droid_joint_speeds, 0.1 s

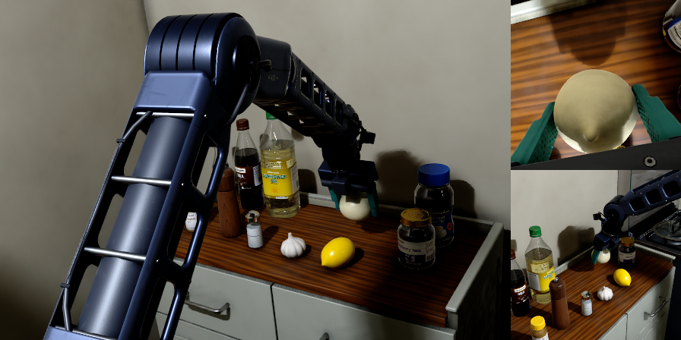R joints -53 42 1 79 -6 39 13, 694 655 86, 25 25 -94, 71 -71 0, 73. Camera 320 -448 643, 14 92 -36, 98 -19 -11

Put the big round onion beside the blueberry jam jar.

[0.18, -0.31, 0.04, 0.62, 0.01, -0.31, -0.14, 0.43]
